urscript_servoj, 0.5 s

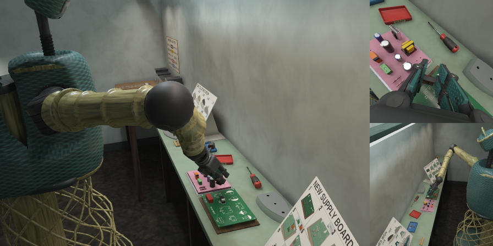R joints 108 49 40 128 28 35 81, 660 -147 96, 52 34 -78, 55 -84 0, 27. Torso joints 726. Camera 343 -1324 778, 14 93 -34, 98 -18 -7
servoj([1.8912, 0.8474, 0.7058, 2.2266, 0.4882, 0.6193, 1.4143])
rq_move(194)
set_torso([0.726])

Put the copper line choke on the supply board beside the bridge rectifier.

servoj([1.7404, 0.8565, 0.8371, 2.2834, 0.4437, 1.0586, 1.7912])
rq_move(219)
set_torso([0.727])
